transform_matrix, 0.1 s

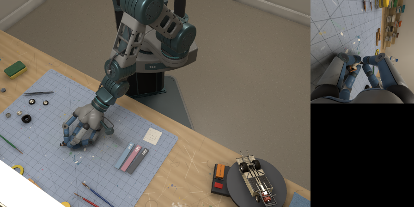R 461 -373 833, 38 -73 -57, -44 -69 58, 12, tips 0 -18 157, 15 0 156, 0 13 156, -20 0 157. Camera 1000 -190 1758, -56 13 -82, 22 97 0
matrix: 0.816 -0.438 0.377 0.461 -0.033 -0.687 -0.726 -0.373 0.577 0.580 -0.575 0.833; gripper: 0.012; thumb: 0.000 -0.018 0.157; index: 0.015 0.000 0.156; middle: 0.000 0.013 0.156; ring: -0.020 0.000 0.157

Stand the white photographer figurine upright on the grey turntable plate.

matrix: 0.816 -0.438 0.378 0.461 -0.033 -0.687 -0.726 -0.373 0.578 0.580 -0.574 0.836; gripper: 0.008; thumb: 0.000 -0.014 0.156; index: 0.014 0.000 0.155; middle: 0.000 0.014 0.156; ring: -0.016 0.000 0.156
